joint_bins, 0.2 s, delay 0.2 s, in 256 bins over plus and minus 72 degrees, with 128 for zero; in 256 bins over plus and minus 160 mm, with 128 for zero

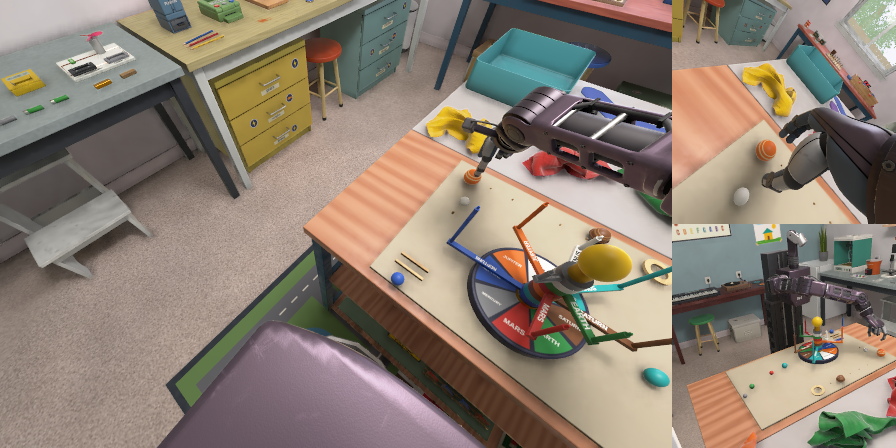R joints 100 9 -116 69 74 -50 65, 639 26 106, -1 0 -100, 99 12 -1, 52, tips 12 7 105, 20 72 106, 5 72 105, -8 34 56, -18 33 50. Torso joints 563. Base. Camera 107 40 514, 43 32 -85, 59 -80 0

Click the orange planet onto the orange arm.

126 126 129 122 129 129 123 165 128 128 128 128 128 128 128 128 128 128 128 128 128 128 128 128 128 128 128
